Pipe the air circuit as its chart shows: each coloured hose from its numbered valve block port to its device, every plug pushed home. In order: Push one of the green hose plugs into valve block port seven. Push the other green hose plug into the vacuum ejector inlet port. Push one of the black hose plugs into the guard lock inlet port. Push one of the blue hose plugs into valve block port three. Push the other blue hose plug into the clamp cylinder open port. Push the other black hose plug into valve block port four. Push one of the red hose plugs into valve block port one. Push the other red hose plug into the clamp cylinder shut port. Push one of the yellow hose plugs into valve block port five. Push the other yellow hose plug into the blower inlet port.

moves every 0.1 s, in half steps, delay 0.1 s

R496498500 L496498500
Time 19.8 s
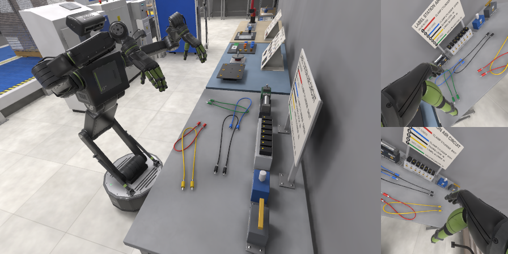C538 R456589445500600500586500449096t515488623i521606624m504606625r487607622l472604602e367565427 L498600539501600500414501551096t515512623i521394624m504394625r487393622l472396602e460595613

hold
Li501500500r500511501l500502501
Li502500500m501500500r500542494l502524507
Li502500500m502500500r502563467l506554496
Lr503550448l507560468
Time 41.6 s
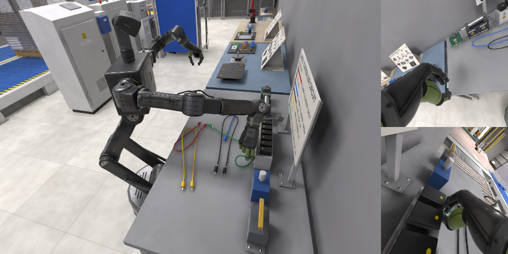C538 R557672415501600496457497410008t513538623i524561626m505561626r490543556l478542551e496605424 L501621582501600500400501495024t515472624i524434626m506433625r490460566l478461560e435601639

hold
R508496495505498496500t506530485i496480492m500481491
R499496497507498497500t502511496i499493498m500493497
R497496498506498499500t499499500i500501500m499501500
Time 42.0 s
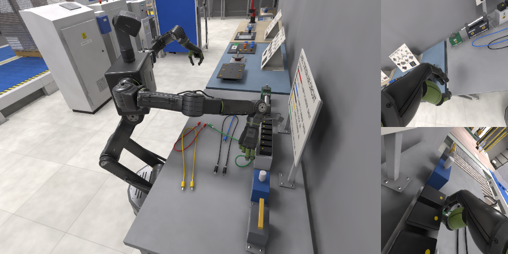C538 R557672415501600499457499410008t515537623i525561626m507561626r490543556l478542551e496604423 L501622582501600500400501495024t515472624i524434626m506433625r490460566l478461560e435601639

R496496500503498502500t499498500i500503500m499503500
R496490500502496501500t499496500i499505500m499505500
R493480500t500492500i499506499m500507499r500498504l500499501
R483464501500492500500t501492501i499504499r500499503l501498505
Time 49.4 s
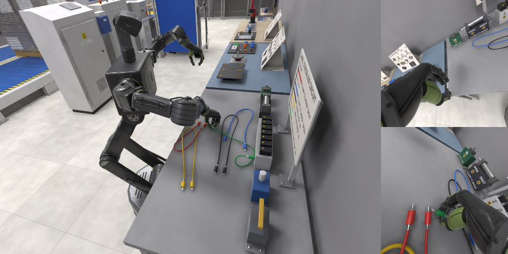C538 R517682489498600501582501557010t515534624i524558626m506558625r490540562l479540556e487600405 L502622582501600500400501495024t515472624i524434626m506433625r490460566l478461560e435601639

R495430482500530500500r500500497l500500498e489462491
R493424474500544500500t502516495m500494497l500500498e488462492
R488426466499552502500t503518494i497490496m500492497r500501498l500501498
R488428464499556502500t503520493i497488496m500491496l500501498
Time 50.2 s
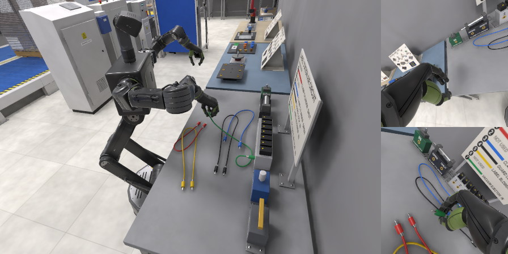C538 R514654478499600501600502495009t514534624i524558625m507558625r490541557l478541552e483584404 L502622582501600500400501495024t515472624i524434626m506433625r490460566l478461560e435602639

R487434461500560500500
R487444454500558500500r499502499e488462507
R487456442499556502500
R488478423499552502500
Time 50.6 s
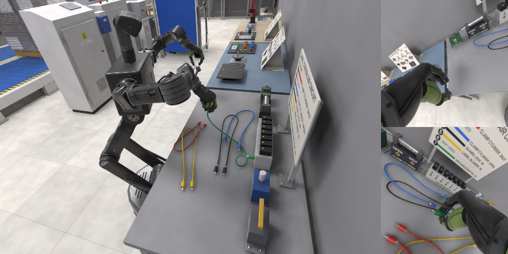C538 R512640470499600501588501453009t514534624i524558625m506558625r490542556l478542551e481576406 L502622582501600500400501495024t515472624i524434626m506433625r490460566l478461560e435602639

R488502404499546502500
R487520390499542502500
R486526382499540502500
R483528382497540501500e438532437
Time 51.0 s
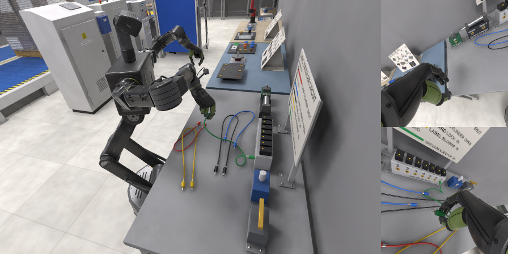C538 R510641447499600502563502422009t514534624i524558625m506558625r490543556l478542551e469580392 L502622582501600500400501495024t515472624i524434626m506433625r490460566l478461560e435601639

R483530382497540501500e434532444
R486528384497540501500e434536448
R486528382499540502500e430540453
R486528382500540500500e430540460
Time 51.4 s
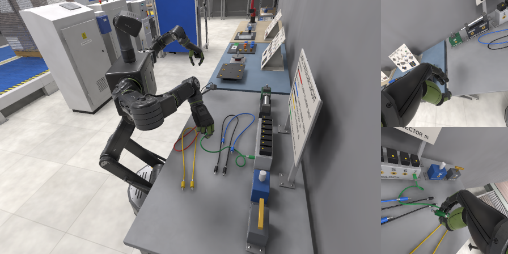C538 R507647421499600501537502407009t514534624i524558625m506558625r490543556l478542551e454588380 L502622582501600500400501495024t515472624i524434626m506433625r490460566l478461560e435601639

R488530385498540499500e440532471
R495534400497544501500e466526483
R506538416497546501500e495514497
R522544440497548501500e528506508
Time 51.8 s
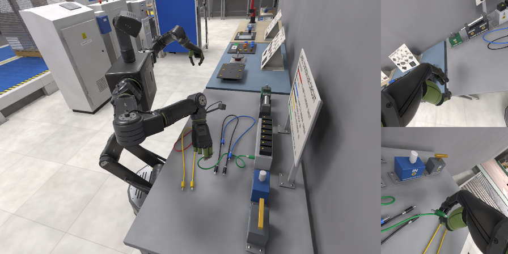C538 R506653400499600502510502401009t514534624i523558625m506558625r490543556l478542551e446594376 L501621581501600500400501495024t515472624i524434626m506433625r490460566l478461560e435602639

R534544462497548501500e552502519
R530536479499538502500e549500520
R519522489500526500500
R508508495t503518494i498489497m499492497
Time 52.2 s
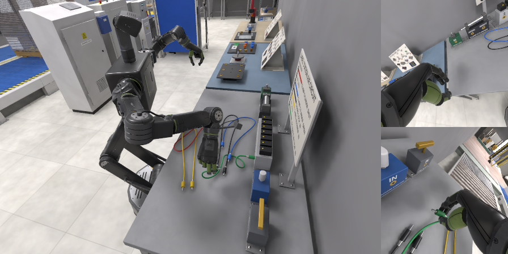C538 R512663390498600501477501403009t514534624i524558625m506558625r490543556l478542551e454595379 L502622581501600500400501495024t515472624i524434626m506433625r490460566l478461560e435602639

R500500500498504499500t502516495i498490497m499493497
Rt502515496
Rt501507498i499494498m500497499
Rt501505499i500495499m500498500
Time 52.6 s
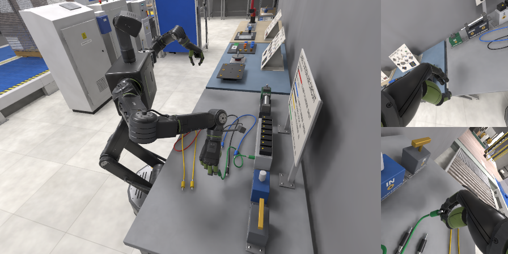C538 R513664389499600501471500404000t515544621i522552624m505552622r490543556l478542551e456595380 L501622581501600500400501495024t515472624i524434626m506433625r490460566l478461560e435602639

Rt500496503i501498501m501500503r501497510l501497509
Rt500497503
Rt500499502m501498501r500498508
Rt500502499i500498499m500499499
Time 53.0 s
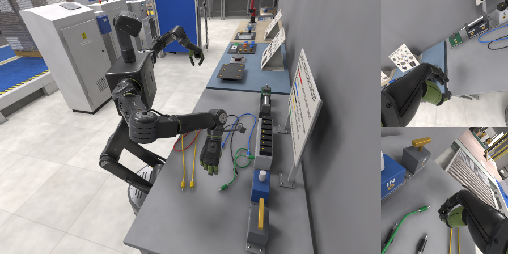C538 R513664389499600501471500404000t515541624i524552626m506552625r490540563l479539558e456595380 L502622582501600500400501495024t515472624i524434626m506433625r490460566l478461560e435602639

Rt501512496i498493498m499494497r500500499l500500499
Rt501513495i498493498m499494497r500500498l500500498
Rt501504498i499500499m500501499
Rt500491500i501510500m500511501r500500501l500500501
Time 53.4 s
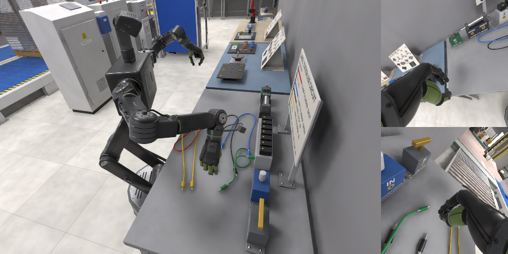C538 R513664389499600501471500404000t515543624i523550626m506550624r490540565l479539559e456595380 L502622582501600500400501495024t515472624i524434626m506433625r490460566l478461560e435602639

Rt500485501i501515501m500515501r500500502
Rt500485501i501513500
hold
Rm500502500
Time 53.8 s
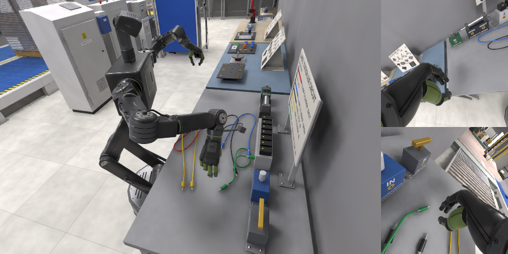C538 R513664389499600501471500404021t515529624i524564626m506565625r490540566l479539559e456595380 L502622581501600500400501495024t515472624i524434626m506433625r490460566l478461560e435602639

hold
hold
R497494501
R497488501
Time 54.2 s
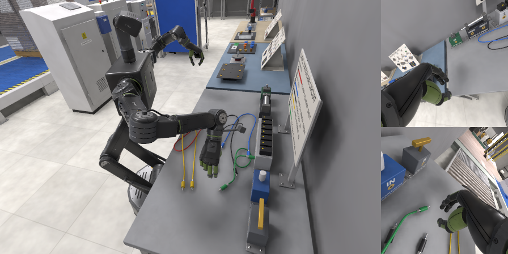C538 R513664389499600501471500404024t515527624i524566625m506566625r490540566l479539560e456595380 L502622581501600500400501495024t515472624i524434626m506433625r490460566l478461560e435602639

R497478501
R498470499499500497500
R498468499
R497474501
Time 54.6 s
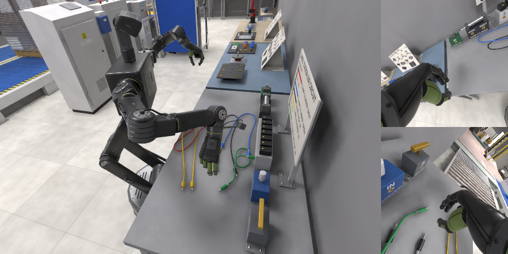C538 R513659389500600501471501404024t515527624i524566625m506566625r490540566l479539560e454594379 L502622582501600500400501495024t515472624i524434626m506433625r490460566l478461560e435602639

R499486502
hold
hold
hold
hold
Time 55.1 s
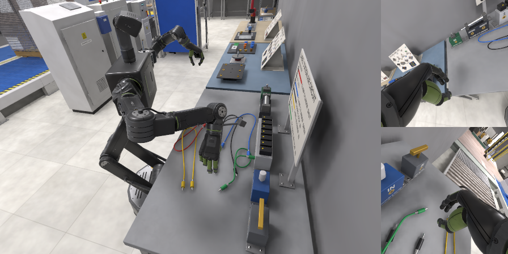C538 R513657390500600501471500404024t515527624i524566625m506566625r490540566l479539560e454593379 L502622582501600500400501495024t515472624i524434626m506433625r490460566l478461560e435602639

hold
R497498501
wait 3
B502495497
B505485491
R499500497500498500500 B509472483
B513460477
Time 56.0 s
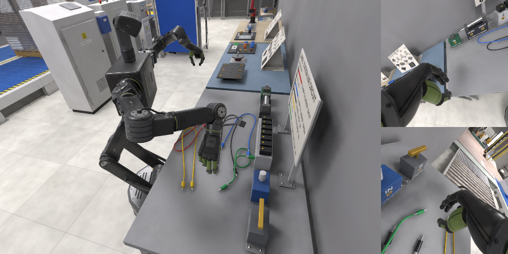C538 R512656385500600500470500405024t515527624i524566625m506566625r490540566l479539560e453593372 L504622578501600499400501497024t515472624i524434626m506433625r490460566l478461560e441602632

B517450471
B518446469
B518444468
B517448470
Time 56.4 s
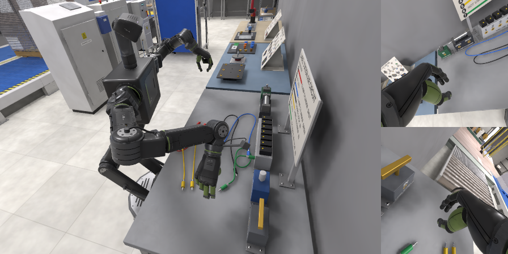C538 R508658357500600500463500407024t515527624i524566625m506566625r490540566l479539560e449593352 L515621549501600500400501505024t515472624i524434626m506433625r490460566l478461560e455602613

R496494507 B514455473
B511465479
B508476486
B504490493
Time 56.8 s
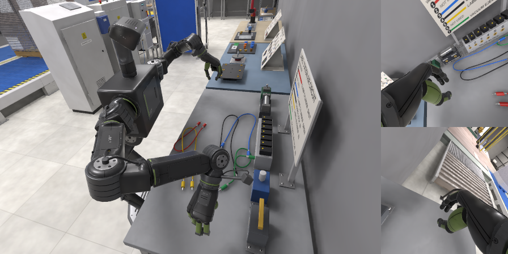C538 R502658329500600501456501410024t515527624i524566625m506566625r490540566l479539560e442593330 L524621520501600500401501513024t515472624i524434626m506433625r490460566l478461560e468602589

hold
hold
hold
hold
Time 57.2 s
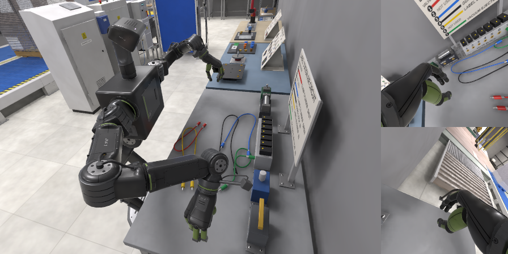C538 R501657328500600500455500411024t515527624i524566625m506566625r490540566l479539560e441593327 L525622518501600499401501514024t515472624i524434626m506433625r490460566l478461560e470602586

hold
hold
hold
hold
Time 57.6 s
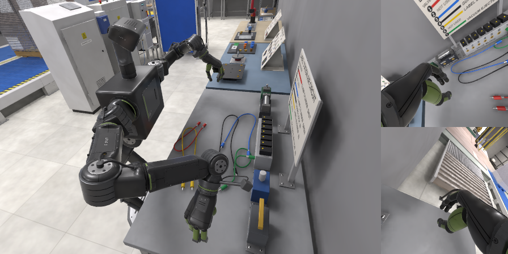C538 R501658326500600500455500411024t515527624i524566625m506566625r490540566l479539560e441593327 L525622517501600500401501514024t515472624i524434626m506433625r490460566l478461560e471602586

R501498510500508500500
R505498518500518500500
R511500531500532500500
R515502543500544500500
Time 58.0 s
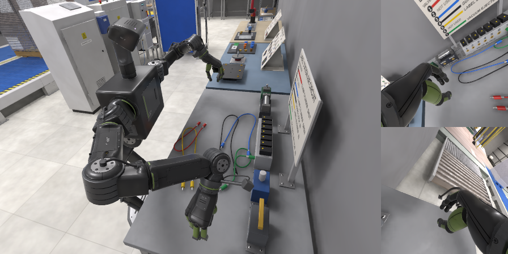C538 R501657328500600500449500414024t515527624i524566625m506566625r490540566l479539560e444593328 L525622517501600500401501514024t515472624i524434626m506433625r490460566l478461560e471602586

R518502550500552500500e562488525
R520502553500556500500e562482530
R520500553500558500500e559488531
R519502552500558500500e552486531
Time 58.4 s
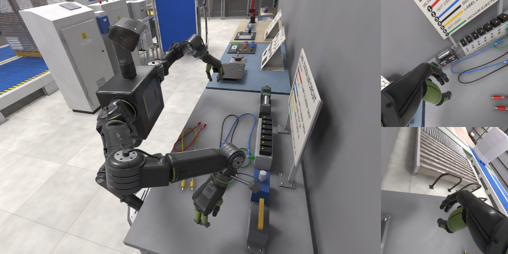C538 R506658340500600500418500443024t515527624i524566625m506566625r490540566l479539560e460590335 L525622517501600500401501514024t515472624i524434626m506433625r490460566l478461560e471602586

R519502552500556500500e545490529
R520500553500556500500
R519502552501556498500
R520502551501556498500
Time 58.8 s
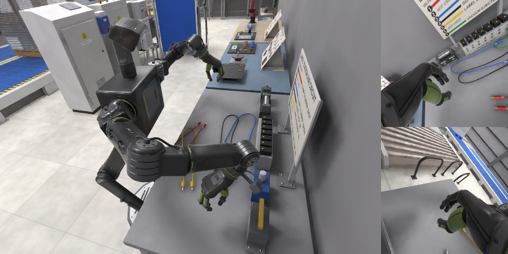C538 R511659352500600499401500484024t515527624i524566625m506566625r490540566l479539560e468590340 L525622517501600500401501514024t515472624i524434626m506433625r490460566l478461560e470602586

R520502551501558498500
R519502552500558500500
R519502552500556500500
R519502552501556498500
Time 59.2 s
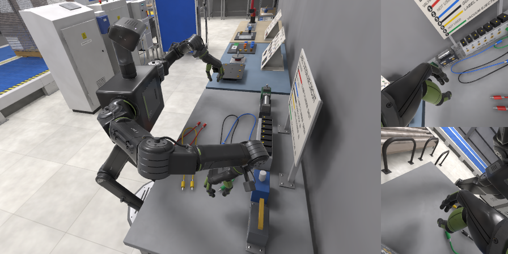C538 R515660362500600499402500522024t515527624i524566625m506566625r490540566l479539560e472592342 L525622517501600500401501514024t515472624i524434626m506433625r490460566l478461560e470602586

R520504551501558498500
R520502551501558498500
R518502550501556498500
R516504549501554498500
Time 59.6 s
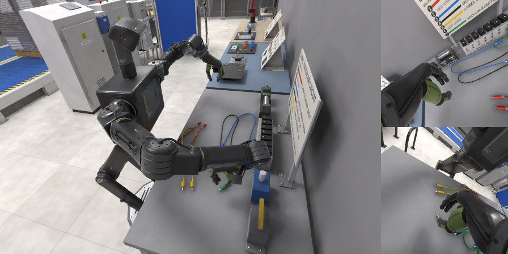C538 R520661373500600499421500561024t515527624i524566625m506566625r490540566l479539560e473594343 L525622517501600500401501514024t515472624i524434626m506433625r490460566l478461560e470602586

R515508543501548498500
R510512533501538498500
R506514520501524498500
R502512508501510498500
